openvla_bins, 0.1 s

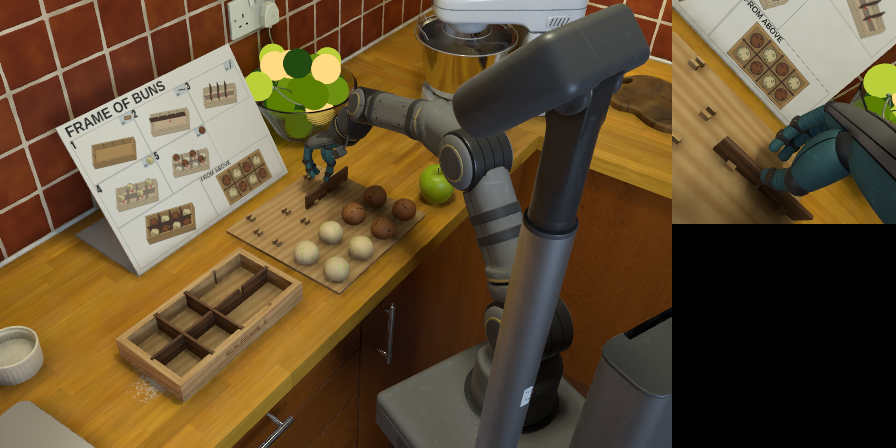R -32 -103 1474, 0 77 63, -79 -39 47, 17, tips 13 24 105, 21 54 105, 6 54 105. Base. Camera 927, 0 -77 -63

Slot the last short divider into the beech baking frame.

128 134 133 128 128 128 24 128 130 128 128 126 128 128 126 128 128 128 128
